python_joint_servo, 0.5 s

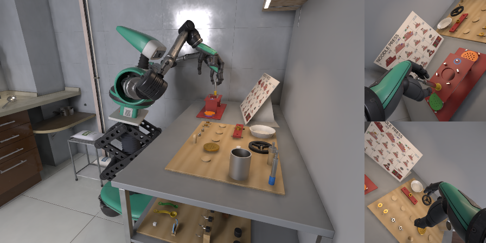R joints 117 61 -54 113 -97 106 -133, 471 -238 329, 5 0 -100, 100 0 5, 79, tips 15 0 124, 24 93 126, 7 94 125, -10 40 66, -21 39 60. L joints 140 64 -111 101 108 -63 -2, 558 234 194, -1 0 -100, -80 60 1, 25, tips 15 -27 124, 23 -67 126, 6 -67 126, -10 -40 66, -22 -39 59. Torso joints 159. Base. Camera 387 -1265 447, -5 94 -35, 100 5 0
right.servo_j([2.045, 1.072, -0.949, 1.981, -1.690, 1.842, -2.319])
right.gripper.move(0.079)
right.move_thumb(0.015, 0.000, 0.124)
right.move_index(0.024, 0.093, 0.126)
right.move_middle(0.007, 0.094, 0.125)
right.move_ring(-0.010, 0.040, 0.066)
right.move_little(-0.021, 0.039, 0.060)
left.servo_j([2.446, 1.123, -1.933, 1.767, 1.893, -1.094, -0.027])
left.gripper.move(0.025)
left.move_thumb(0.015, -0.027, 0.124)
left.move_index(0.023, -0.067, 0.126)
left.move_middle(0.006, -0.067, 0.126)
left.move_ring(-0.010, -0.040, 0.066)
left.move_little(-0.022, -0.039, 0.059)
torso.move(0.159)
base.move(0.000, 0.000, 0.000)

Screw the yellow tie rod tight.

right.servo_j([2.041, 1.075, -0.950, 1.983, -1.691, 1.838, -2.320])
right.move_index(0.024, 0.094, 0.125)
left.servo_j([2.603, 0.927, -2.083, 1.916, 1.421, -1.398, 1.335])
left.move_thumb(0.015, -0.026, 0.124)
torso.move(0.160)
